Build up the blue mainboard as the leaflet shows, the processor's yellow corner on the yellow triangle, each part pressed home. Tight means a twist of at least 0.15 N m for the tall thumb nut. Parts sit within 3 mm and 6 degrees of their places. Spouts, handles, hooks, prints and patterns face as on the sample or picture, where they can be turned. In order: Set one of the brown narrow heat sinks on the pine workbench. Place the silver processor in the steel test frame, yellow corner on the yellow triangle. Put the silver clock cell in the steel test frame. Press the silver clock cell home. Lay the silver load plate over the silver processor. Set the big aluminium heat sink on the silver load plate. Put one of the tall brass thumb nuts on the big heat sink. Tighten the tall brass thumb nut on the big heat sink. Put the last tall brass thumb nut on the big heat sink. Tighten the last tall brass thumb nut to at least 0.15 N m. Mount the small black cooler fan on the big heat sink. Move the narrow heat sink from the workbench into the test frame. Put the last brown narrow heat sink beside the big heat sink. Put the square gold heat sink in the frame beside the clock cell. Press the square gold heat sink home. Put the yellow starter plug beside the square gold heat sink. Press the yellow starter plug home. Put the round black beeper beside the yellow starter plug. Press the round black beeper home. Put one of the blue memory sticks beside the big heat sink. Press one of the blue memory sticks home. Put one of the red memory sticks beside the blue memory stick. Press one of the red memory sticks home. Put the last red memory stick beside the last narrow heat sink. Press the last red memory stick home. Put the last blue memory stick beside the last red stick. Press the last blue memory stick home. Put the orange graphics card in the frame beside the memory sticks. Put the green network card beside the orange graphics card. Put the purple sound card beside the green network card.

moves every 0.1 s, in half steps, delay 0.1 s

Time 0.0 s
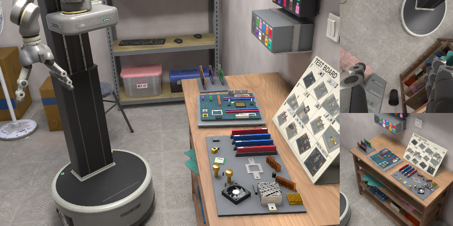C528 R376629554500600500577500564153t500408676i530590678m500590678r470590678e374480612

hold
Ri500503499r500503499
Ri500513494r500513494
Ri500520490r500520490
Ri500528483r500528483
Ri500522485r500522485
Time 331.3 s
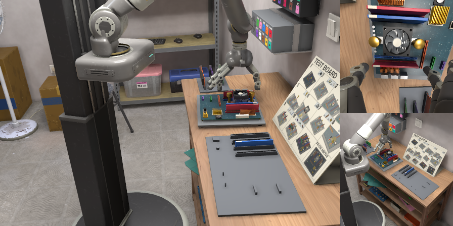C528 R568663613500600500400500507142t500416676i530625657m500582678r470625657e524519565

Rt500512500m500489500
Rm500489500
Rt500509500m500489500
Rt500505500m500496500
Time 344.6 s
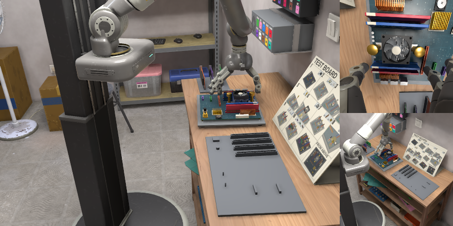C528 R567665609501600500400501507142t500416676i530620660m500581678r470622659e524520563

hold
R500498500
hold
hold
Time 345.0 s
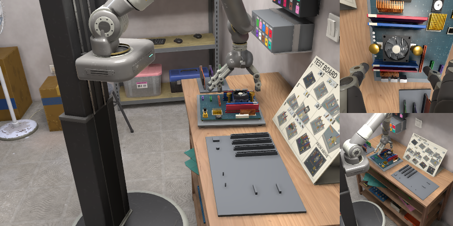C528 R567663609500600500400500507142t500417676i530624657m500581678r470624657e523519562

hold
hold
hold
hold
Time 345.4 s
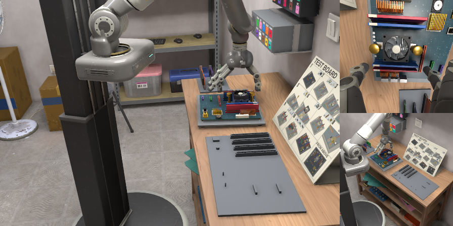C528 R567663609500600500400500507142t500417676i530624657m500581678r470624657e523519562

hold
hold
hold
hold
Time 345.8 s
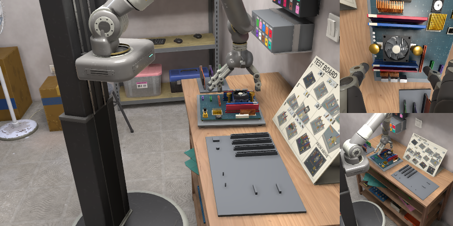C528 R567663609500600500400500507142t500417676i530624657m500581678r470624657e523519562

hold
hold
Rt500506500m500494500
Rt500512500m500488500
Rm500488500
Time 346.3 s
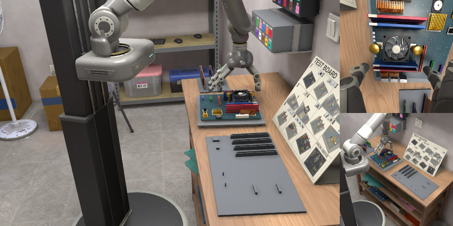C528 R567663609500600500400500507139t500418676i530624657m500580678r470624657e523519562

Rt500508500m500490500
Rt500505500m500495500
Rt500501500m500499500
Rt500502501i500499501m500487501r500497502
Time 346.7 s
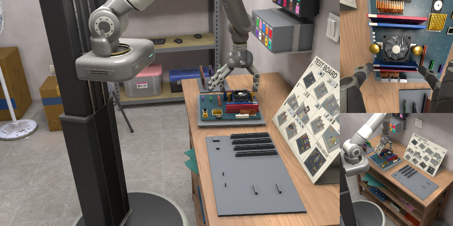C528 R567663609500600500400500507115t500429676i530624657m500567678r470624657e523519562

Rt500500499i500500499m500499500r500501500
Rt500503500m500495500r500501500
Ri500502498m500505499
Rt500502500i500503497
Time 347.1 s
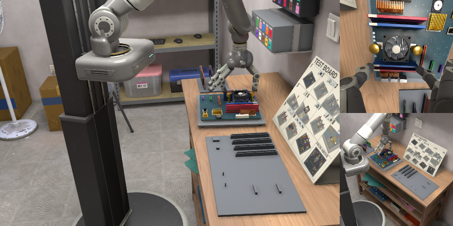C528 R567663609500600500400500507109t500430676i530621660m500562679r470625657e523519562

R500504500i500503497
R500508500i500505496r500502498
R500512500498500499500i500503497
R500514500
